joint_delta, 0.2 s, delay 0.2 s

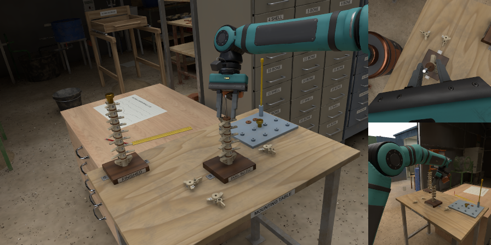R joints 6 22 76 25 94 63, 841 17 199, -16 44 -88, 94 34 0, 33. Camera 338 740 605, 62 -66 -43, -76 -65 -10

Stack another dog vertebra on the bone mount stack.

R516492487468489531496
